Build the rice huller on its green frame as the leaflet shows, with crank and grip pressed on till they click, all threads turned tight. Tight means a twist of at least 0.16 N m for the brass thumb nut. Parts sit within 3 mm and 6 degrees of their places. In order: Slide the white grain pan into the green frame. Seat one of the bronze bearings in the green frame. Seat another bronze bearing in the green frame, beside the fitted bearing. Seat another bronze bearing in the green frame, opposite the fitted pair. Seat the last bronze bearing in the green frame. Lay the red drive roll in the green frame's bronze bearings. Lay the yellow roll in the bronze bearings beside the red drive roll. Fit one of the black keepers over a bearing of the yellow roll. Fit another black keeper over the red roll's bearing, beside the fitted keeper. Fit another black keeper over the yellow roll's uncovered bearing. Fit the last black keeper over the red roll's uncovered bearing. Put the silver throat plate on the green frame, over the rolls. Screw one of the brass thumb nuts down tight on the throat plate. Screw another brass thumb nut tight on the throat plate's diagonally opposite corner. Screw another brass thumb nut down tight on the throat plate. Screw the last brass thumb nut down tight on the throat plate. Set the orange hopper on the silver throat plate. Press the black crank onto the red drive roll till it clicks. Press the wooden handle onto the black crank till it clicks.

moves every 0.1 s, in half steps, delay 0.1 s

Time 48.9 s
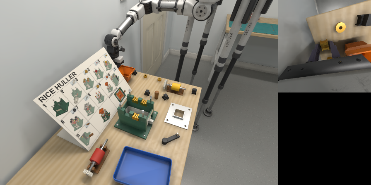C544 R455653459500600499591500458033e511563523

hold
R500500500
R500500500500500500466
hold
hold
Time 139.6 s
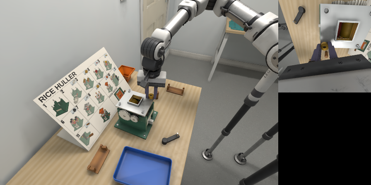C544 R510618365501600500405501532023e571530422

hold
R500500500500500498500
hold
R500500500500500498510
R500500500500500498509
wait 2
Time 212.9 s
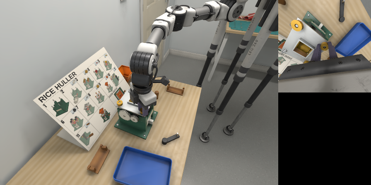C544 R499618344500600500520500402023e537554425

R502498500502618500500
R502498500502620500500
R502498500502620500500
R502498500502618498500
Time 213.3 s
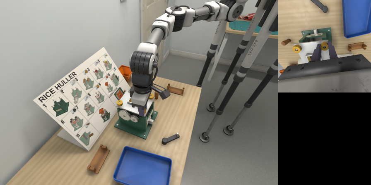C544 R499618344499600500448500414023e537555426

R502498500502618498500
R502498500502618500500
R502498500502612500510
R500498500502572498509
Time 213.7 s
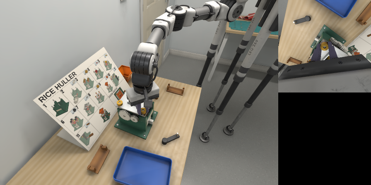C544 R499618344499600500402499481023e537554425

R500498500502528498500
hold
R500498500500500500500
hold
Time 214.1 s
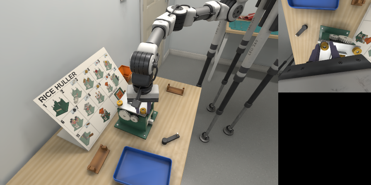C544 R499618344500600501400500503032e538554425

hold
hold
R500500500500452500500
R500500500500406500500
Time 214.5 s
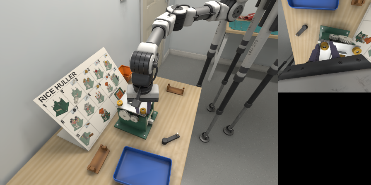C544 R499618344500600501400500500032e537554425

R500502500500384498500
R500502500500382498500
R500500500498382500500
R500500500498382500500
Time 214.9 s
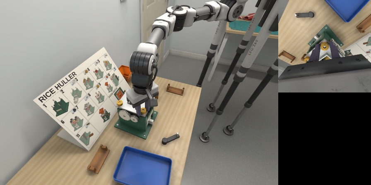C544 R499618344500600501431501427032e537555425

R500500500500380500500
R500500498500380500500
R500500498498382498500
R500500500498382498500
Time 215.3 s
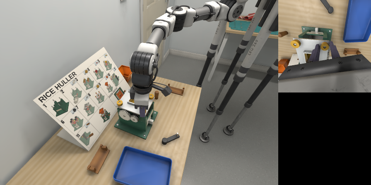C544 R499618344500600501509501400032e538555425

R500500502500382500500
R500500500500382500500
R500500500500382500500
R500500500498380500500
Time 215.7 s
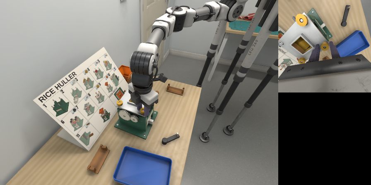C544 R499618344500600501580501440032e538555424

R500500500498380498500
R500500500500382498500
R500500500500382500500
R500500500498382500500
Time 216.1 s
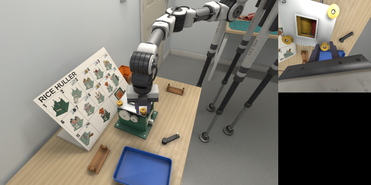C544 R499618344500600501595500531032e538556425

R500500500498382498500
R500500500500380498500
R500500500500380500500
R500500500498382500500
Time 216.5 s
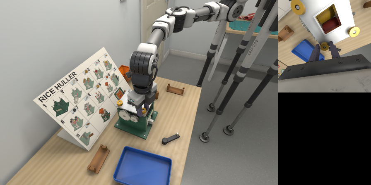C544 R499618344500600501549499587032e537556425

R500500500498382500500
R500500500500382500500
R500500500500382500500
R500500500500388498468
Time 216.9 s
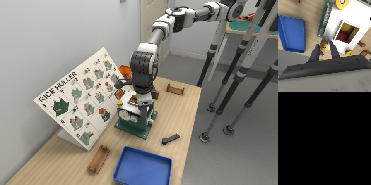C544 R499618344500600501468499595032e537556425

R500500502500428498500
R500500500500472500500
hold
hold
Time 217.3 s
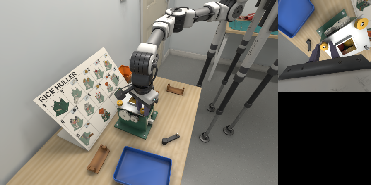C544 R499618344500600501431500573023e537556425

R500500500500500500500
R500500500500508500500
R500500500500546500500
R500500500500590500500
